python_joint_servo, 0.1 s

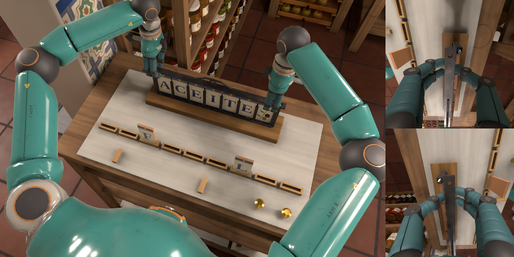R joints 114 51 -72 73 98 -98 -133, 591 -151 196, 0 0 -100, -100 -1 0, 15, tips 0 -16 145, 12 16 146, -12 16 147. L joints 116 61 -78 76 -78 95 40, 590 220 197, 0 0 -100, 100 -1 0, 15, tips 0 17 145, 12 -16 146, -12 -16 147. Torso joints 419. Base. Camera 27 -136 941, 46 20 -86, 36 -93 -2
right.servo_j([1.987, 0.898, -1.250, 1.277, 1.709, -1.712, -2.315])
right.gripper.move(0.015)
right.move_thumb(0.000, -0.016, 0.145)
right.move_index(0.012, 0.016, 0.146)
right.move_middle(-0.012, 0.016, 0.147)
left.servo_j([2.017, 1.059, -1.370, 1.319, -1.356, 1.653, 0.704])
left.gripper.move(0.015)
left.move_thumb(0.000, 0.017, 0.145)
left.move_index(0.012, -0.016, 0.146)
left.move_middle(-0.012, -0.016, 0.147)
torso.move(0.419)
base.move(0.000, 0.000, 0.000)

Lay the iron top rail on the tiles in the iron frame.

right.servo_j([1.987, 0.899, -1.250, 1.283, 1.706, -1.712, -2.310])
right.gripper.move(0.001)
right.move_thumb(0.000, -0.006, 0.142)
right.move_index(0.012, 0.009, 0.144)
right.move_middle(-0.012, 0.009, 0.144)
left.servo_j([2.017, 1.064, -1.370, 1.324, -1.358, 1.652, 0.705])
left.gripper.move(0.001)
left.move_thumb(0.000, 0.007, 0.142)
left.move_index(0.012, -0.009, 0.144)
left.move_middle(-0.012, -0.007, 0.144)
